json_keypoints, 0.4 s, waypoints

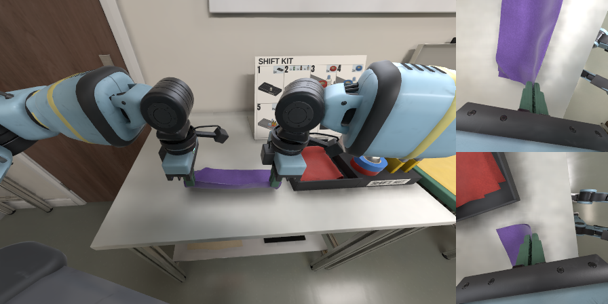R 485 -39 64, 1 0 -100, -97 -23 -1, 3. L 434 172 64, 1 1 -100, -97 -24 -1, 2. Base. Head 14 43. Camera 226 20 387, 71 18 -68, 24 -97 0
{"right": {"points": [484.1, -38.6, 184.4, 496.1, -36.3, 64.4, 473.9, -41.5, 64.3]}, "left": {"points": [433.6, 171.2, 184.3, 423.7, 169.5, 64.3, 445.2, 174.7, 64.4]}, "base": [0.0, 0.0, 0.000], "head": [0.244, 0.751]}

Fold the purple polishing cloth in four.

{"right": {"points": [451.5, -46.9, 143.4, 464.4, -44.2, 23.5, 439.2, -50.1, 23.4]}, "left": {"points": [400.5, 163.4, 143.4, 391.3, 161.7, 23.4, 410.8, 166.4, 23.5]}, "base": [-0.1, 0.0, 0.000]}
